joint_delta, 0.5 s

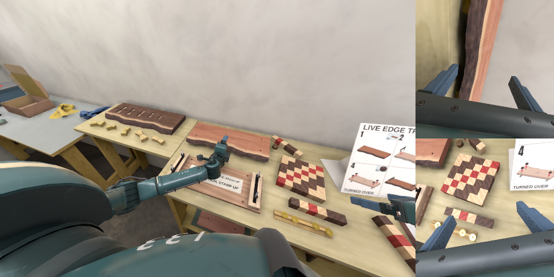R joints 5 37 16 115 -124 87 -17, 467 -355 172, 57 28 -77, 44 -90 -1, 110. L joints 28 24 -54 88 -34 -49 -13, 612 144 74, 96 4 -29, 29 -2 96, 92. Torso joints 480. Base. Camera 107 32 575, 70 28 -66, 38 -93 0

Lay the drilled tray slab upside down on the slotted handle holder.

L501495500484487510510500 B500500500
